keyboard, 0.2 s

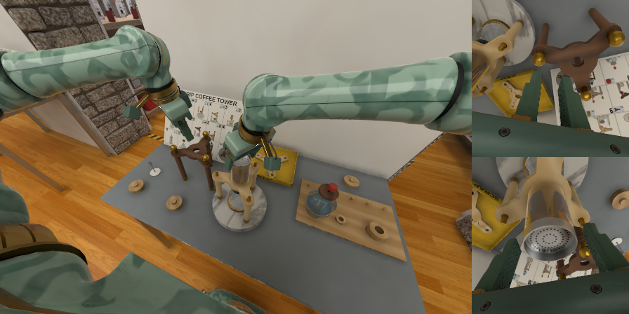R 14 321 300, -18 95 24, -81 0 -59, 74. L -143 285 368, 15 98 11, -60 0 80, 21. Base. Head 22 46. Camera 1347, 0 72 69, 100 0 0

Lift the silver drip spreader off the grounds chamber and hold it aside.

R> a1 r4 k1 l1
